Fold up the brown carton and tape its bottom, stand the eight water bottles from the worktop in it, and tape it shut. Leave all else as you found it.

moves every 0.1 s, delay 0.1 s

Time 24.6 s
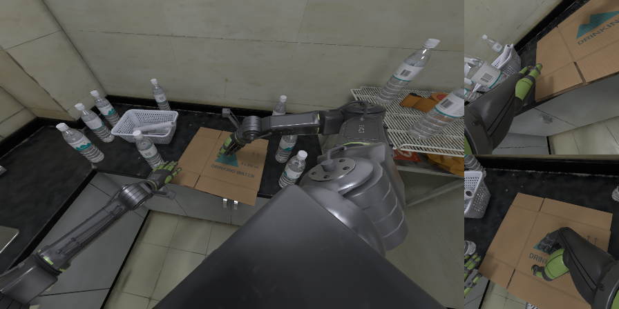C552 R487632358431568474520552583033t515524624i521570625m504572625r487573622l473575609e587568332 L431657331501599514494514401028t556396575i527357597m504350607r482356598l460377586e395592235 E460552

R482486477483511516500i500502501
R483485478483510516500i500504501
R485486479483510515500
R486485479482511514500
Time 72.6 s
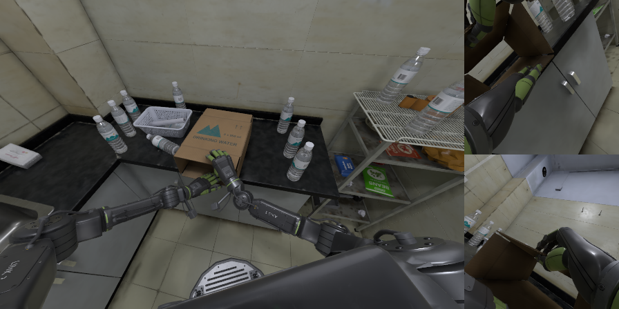C548 R479627359450536578480407530000t516545623i525559625m504559624r488557621l472558609e573623277 L472673342520596521433529431028t556396575i527356596m504351606r482355597l460379588e398593274 E487549

L511496505500507500500
L516500508501509499500
R499508499 L519504512501511498500m502503502
Rt505535478i495477488m501488495 L519504517501510499500m501501501
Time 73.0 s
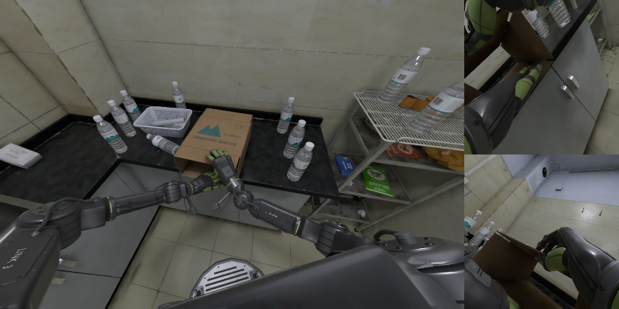C548 R479627359449536578480407530000t516545623i525559625m504560624r488557621l472558609e573623277 L477672345524595520427531439025t556396575i527356596m504356611r482355597l461380589e405588283 E487549

L517504521500509499500m501500500
L516504522500507499500m501499499
Rt506534478i499478489 L515503522500506500500m500500501
L516501516500505500500m500499500
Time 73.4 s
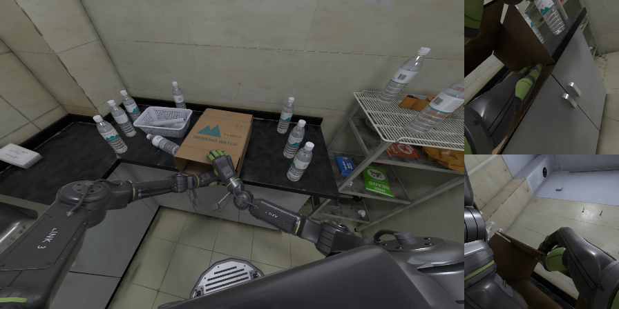C548 R479627359449536578480407530000t515545622i520559624m504560624r488558621l472558609e573623277 L485674354529594518421534449027t556396575i527356596m506353608r482355597l461380589e421586292 E487549

L516500510500503500500m499499499
R501508499 L516500502500502500500m499496495e514506501
R502508498 L519499496m499496495
R504508497497498498500 L522499493i504499499m500496496
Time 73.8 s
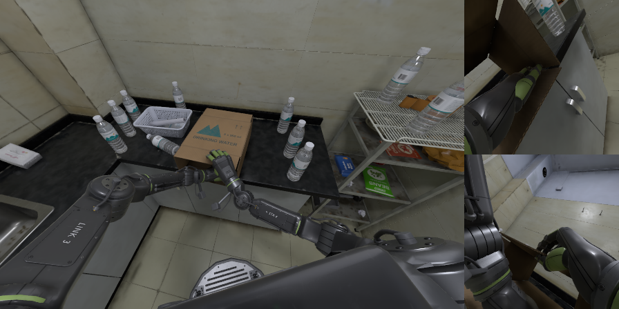C548 R480627359449536578480407530000t516545622i523559624m505560624r488558621l472558609e574623277 L490674358530594517419535453028t556396575i522358598m505350605r482355597l461380589e427588293 E487549

R505508496 L524499492i504498498m500498498
R507508495i496477489m500487494 L524498492i505498498
R507508495496499499500 L523498492i509497497
R505508496 L518499493i510497497
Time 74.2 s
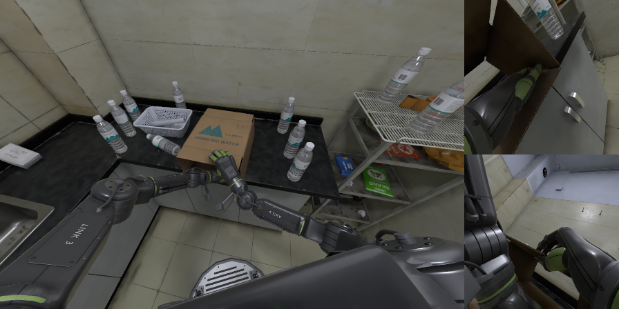C548 R482627358448536578479407530000t516545622i523559624m505560624r488558621l472558609e577622276 L498674356531594517419535452029t556396575i521359599m505347602r482355597l461380588e430588293 E487549

R503507497497499498500 L513499494i508496496
Li508497496
Li509498497
L504497497i509497496
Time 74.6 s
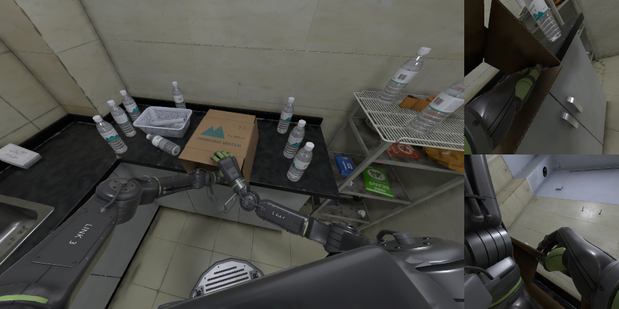C548 R484628357448537577479407531000t516545622i523559624m504560624r488558621l472558609e578622276 L501674355530594517419534452029t556396575i524358599m505347602r482355597l461379588e431589293 E487549

Rt507534479 Li509497494
hold
R500506499 L501497496i508497494
L495496494i508496493
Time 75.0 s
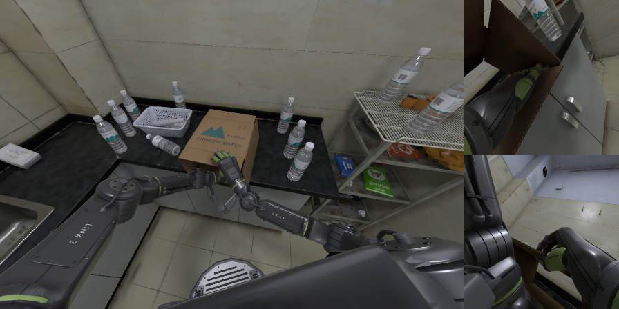C548 R484628357448537577479407531000t516545623i523559624m504560624r488557621l472558609e579622276 L501674355530594517419534452029t556396575i526358599m504347602r482355597l461379588e430588293 E487549

L485496489501501501500
L476496485500499501500i505496492
L467496481500497501500i498498497
L463495476499496501500i494499499
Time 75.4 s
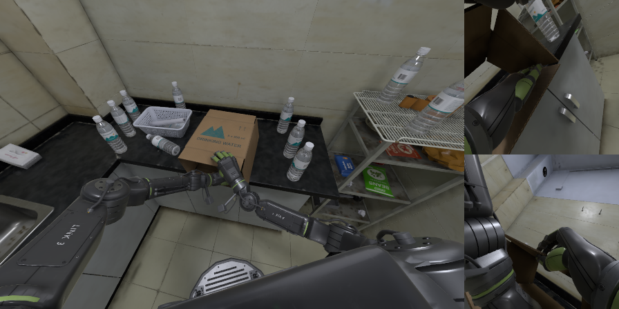C548 R483628357448537577479407531000t516545623i523559624m504560624r488557621l472558609e578622276 L493673351528594517419533451030t556396575i533356596m504347602r482355597l461379588e417587290 E487549

L463496472499494502500i494500500
R498507500 L466496470498493502500i497500500
R495507500 L471496467497491503500i499500500
R492508501 L475496466497490503500i500500499
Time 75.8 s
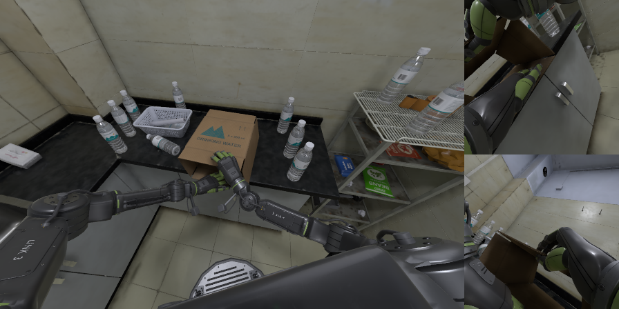C548 R483628357448537577479407531000t516545623i523559624m504560624r488557621l472558609e578622276 L478671339524595518424530443029t556396575i527359600m504347602r482355597l461379588e398588278 E487549

R487509502 L473496469498491503500
R484510503497501499500i497476488 L468495473498492502500i500499499
R482510503498504499500 L462494478499495501500i500496495l500501501
R481510503500506500500 L456493483499498501500l499498497
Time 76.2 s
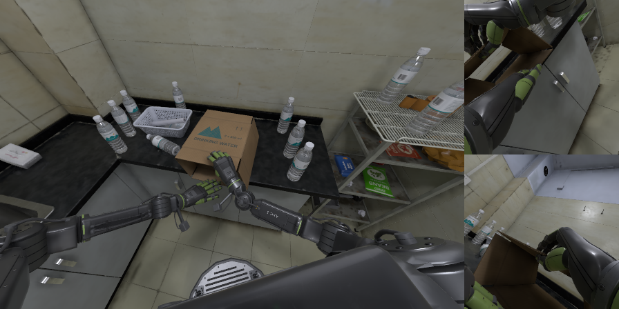C548 R478630359450538578479407531000t516545623i521559624m504560624r488557621l472558609e570624277 L465669326518597517431525432028t556396575i527360601m505347602r482355597l461379588e385589262 E487549

R481511503501508501500i499477489 L452493486
R482513503501510501500 L451493488
R484514503502511501500 L452491491500499499500
R485514502502511501500t508533479i500478490r501494498 L453487494501498499500
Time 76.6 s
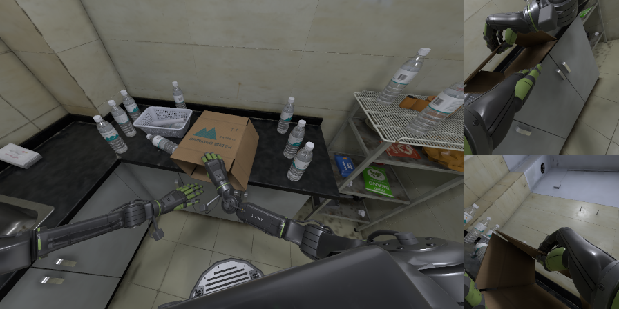C548 R470633361459534585485406530000t515545622i520558624m504559624r488558621l472558609e557626276 L444666320517597517431524431028t556396575i526359601m505347602r482355597l460379588e376578254 E487549

R486514502502510501500 L455483498502497499500l500498497
R487513502502509501500 L458480501502496498500
R493508501502508501500 L464481503502496498500
R500502499501506500500 L470483504502496498500
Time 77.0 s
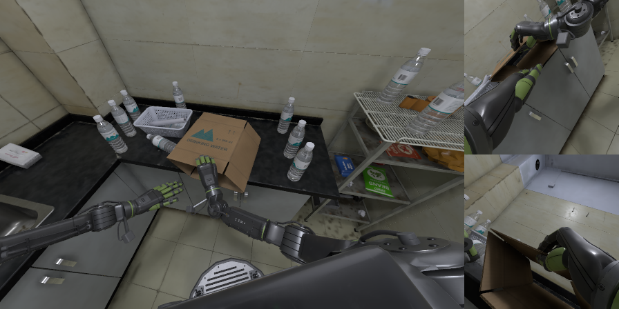C548 R465637362470528591491404527000t515545622i521558624m504559624r488558622l472558609e545626277 L425659320519596521436529429028t556396575i526359601m504347602r482355597l461380588e371568247 E487549

R509494498 L481488502
R516488496499502500500 L490493501501499500500
R520486495
R522486495 L500499499
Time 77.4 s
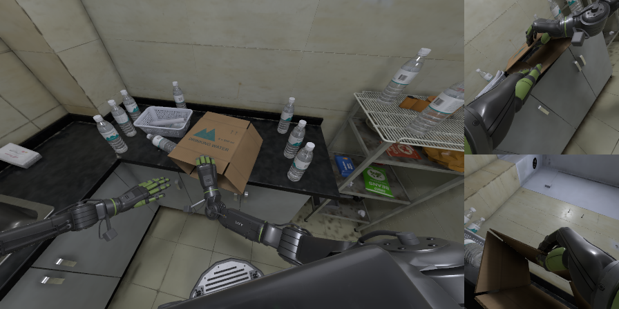C548 R469634361474527592492404526000t516545622i521558624m504559624r488558622l472558609e550627274 L417655321520595524438531428028t556396575i526359601m504347602r482355597l461380589e370565245 E487549

R523489495 L501499499
R524491494
R525493494e521503488
R526494494e521502488
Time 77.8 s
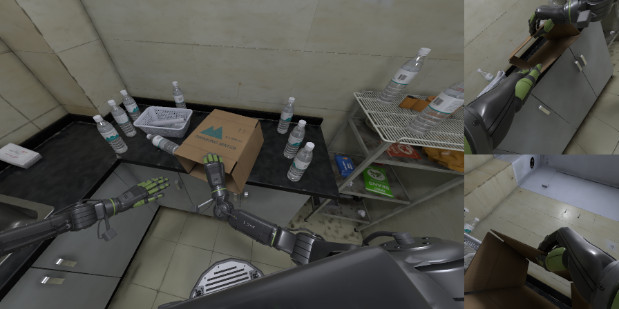C548 R478628358474528592492404526000t516545623i521558624m504558624r488558622l472558609e559629269 L417655321520595524438531428028t556396575i526359601m504347602r482355597l461380589e370565245 E487549

R526496494
R524497494
R518498495
R512497497
